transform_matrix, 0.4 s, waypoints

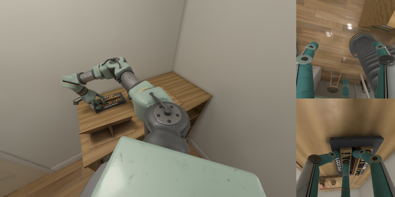R 516 -460 890, -20 -28 -94, 27 -94 22, 36, tips 0 -27 146, 25 15 147, -20 12 145. L 423 161 1088, 0 0 -100, 0 -100 0, 142, tips 0 82 147, 71 -41 147, -71 -41 147. Base. Head -74 43. Camera 49 -81 1412, 20 -70 -68, -96 -27 0
right matrix: 0.941 0.274 -0.199 0.516 0.214 -0.936 -0.279 -0.460 -0.263 0.220 -0.939 0.890; gripper: 0.036; thumb: 0.000 -0.027 0.146; index: 0.025 0.015 0.147; middle: -0.020 0.012 0.145
left matrix: 1.000 0.000 -0.002 0.423 0.000 -1.000 0.001 0.161 -0.002 -0.001 -1.000 1.088; gripper: 0.142; thumb: 0.000 0.082 0.147; index: 0.071 -0.041 0.147; middle: -0.071 -0.041 0.147
base: 0.000 0.000 0.000
head: -1.292 0.751

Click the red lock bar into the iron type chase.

right matrix: 0.948 0.248 -0.197 0.510 0.188 -0.942 -0.279 -0.463 -0.255 0.228 -0.940 0.913; thumb: 0.000 -0.025 0.147; index: 0.022 0.013 0.147; middle: -0.021 0.013 0.146
left matrix: 1.000 0.000 -0.001 0.423 0.000 -1.000 0.000 0.161 -0.001 0.000 -1.000 1.088
